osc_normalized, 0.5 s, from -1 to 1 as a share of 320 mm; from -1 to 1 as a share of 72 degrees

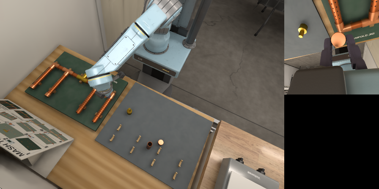R 573 -23 137, -12 -1 -99, -12 -99 2, 26. Base. Camera 873 254 883, -45 -17 -88, -46 89 7

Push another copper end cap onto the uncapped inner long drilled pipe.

[0.012, -0.362, -0.094, 0.035, 0.377, 0.055, 0.99, 0.000, 0.000, 0.000]
